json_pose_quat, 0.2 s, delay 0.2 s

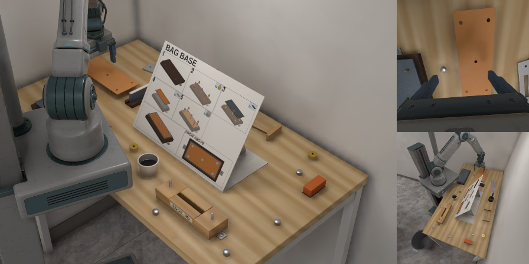R 265 495 92, 3 1 -100, 95 32 3, 110. Base. Camera -165 -1284 1202, 33 72 -62, 91 -41 0
{"arm": {"position": [0.265, 0.495, 0.092], "rotation": [0.008, 0.584, 0.812, 0.011], "gripper": 0.110}, "base": [0.000, 0.000, 0.000]}

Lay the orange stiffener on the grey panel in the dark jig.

{"arm": {"position": [0.296, 0.523, 0.055], "rotation": [-0.001, 0.581, 0.814, 0.002]}}
